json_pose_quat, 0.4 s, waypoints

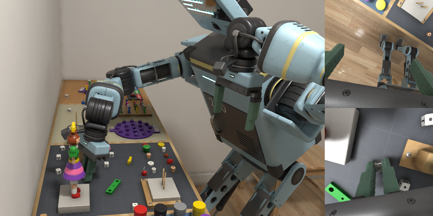R 610 -29 17, 20 4 -98, 19 -98 0, 13. L 321 244 280, 0 0 -100, 0 -100 0, 110. Base. Camera 876 809 576, -49 -80 -35, -86 50 8
{"right": {"position": [0.610, -0.029, 0.017], "rotation": [0.010, -0.990, -0.094, -0.103], "gripper": 0.013}, "left": {"position": [0.321, 0.244, 0.280], "rotation": [0.001, 1.000, 0.001, 0.000], "gripper": 0.110}, "base": [0.000, 0.000, 0.000]}

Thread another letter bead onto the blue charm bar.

{"right": {"position": [0.583, -0.072, 0.071], "gripper": 0.007}, "base": [0.001, 0.001, 0.001]}
